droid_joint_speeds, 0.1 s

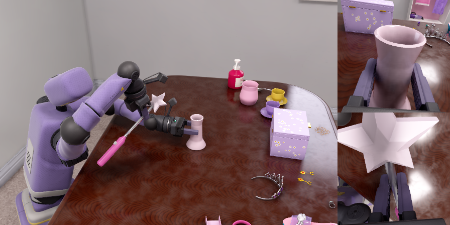R joints 29 136 21 83 142 -103 3, 322 -284 225, 28 11 -95, 19 -98 -6, 9. L joints 106 -15 -90 56 -4 -26 -87, 548 -252 77, 71 -71 1, -71 -71 0, 43. Torso joints 72. Camera -71 -1169 822, 41 75 -52, 87 -49 -1

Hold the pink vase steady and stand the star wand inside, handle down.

[-0.71, 0.07, 0.85, -0.84, -0.27, 0.22, -0.10, 1.00, -0.04, -0.01, 0.01, -0.02, -0.05, 0.01, 0.01, 0.49, 0.007]
